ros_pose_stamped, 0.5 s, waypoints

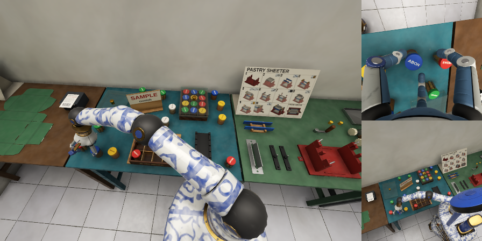R 306 649 86, -12 29 -95, 61 78 16, 71, tips 0 -43 147, 38 21 147, -38 21 147. Base. Camera 13 157 795, 58 5 -81, 8 -100 0
pose: {position: {x: 0.3061, y: 0.6486, z: 0.0858}, orientation: {x: -0.311, y: -0.937, z: -0.118, w: 0.104}}
gripper: {position: 0.0707}
thumb: {thumb_x: 0.0000, thumb_y: -0.0434, thumb_z: 0.1469}
index: {index_x: 0.0377, index_y: 0.0215, index_z: 0.1466}
middle: {middle_x: -0.0375, middle_y: 0.0215, middle_z: 0.1469}
base: {forward: 0.0000, left: 0.0000, turn_left: 0.000}

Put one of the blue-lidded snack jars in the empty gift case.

pose: {position: {x: 0.3062, y: 0.6489, z: 0.0649}, orientation: {x: -0.311, y: -0.937, z: -0.118, w: 0.104}}
gripper: {position: 0.0704}
thumb: {thumb_x: 0.0000, thumb_y: -0.0434, thumb_z: 0.1461}
index: {index_x: 0.0379, index_y: 0.0214, index_z: 0.1465}
middle: {middle_x: -0.0373, middle_y: 0.0219, middle_z: 0.1467}
base: {forward: 0.0001, left: 0.0000, turn_left: 0.000}
